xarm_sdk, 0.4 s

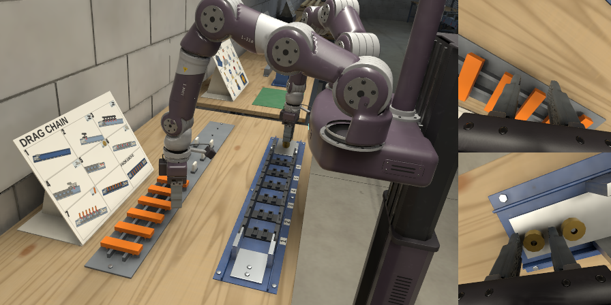R 235 -530 27, 1 0 -100, 14 99 0, 41. L 466 136 81, 0 0 -100, -38 92 0, 42. Base. Camera 144 958 656, 20 -88 -44, -96 -25 7
right.set_servo_cartesian([234.6, -530.4, 26.7, -179.9, 0.4, 171.8])
right.set_gripper_position(373)
left.set_servo_cartesian([465.6, 135.9, 80.7, 179.9, 0.1, -157.6])
left.set_gripper_position(377)
base.move(0.0, 0.0, 0.0)

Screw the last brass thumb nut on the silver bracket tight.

right.set_servo_cartesian([234.6, -529.7, 27.2, -179.6, -0.1, 224.8])
left.set_servo_cartesian([465.6, 135.9, 80.7, 180.0, 0.1, -157.6])
